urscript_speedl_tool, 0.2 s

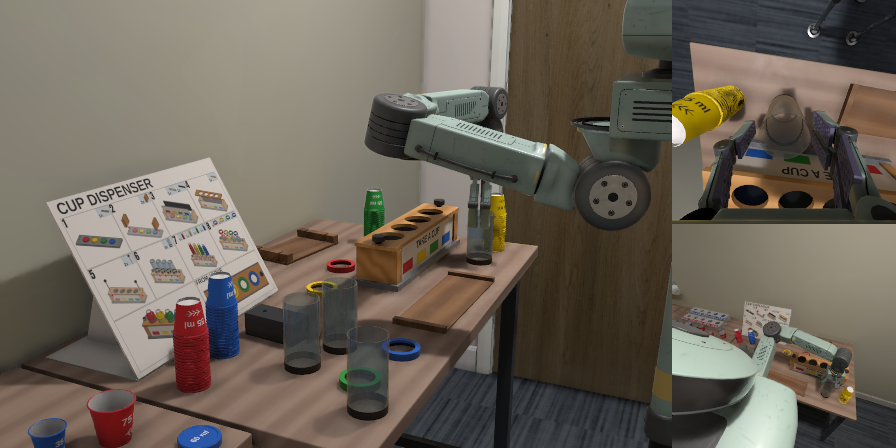R 315 403 1528, 0 100 0, -32 0 -95, 71. Base. Camera 507, 0 26 96, 100 1 0

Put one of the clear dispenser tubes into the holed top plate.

speedl(in_tool([0.001, -0.002, 0.001, 0.00, 0.00, 0.00]), a=5)
rq_move(158)
set_base([0.000, 0.000, 0.00])
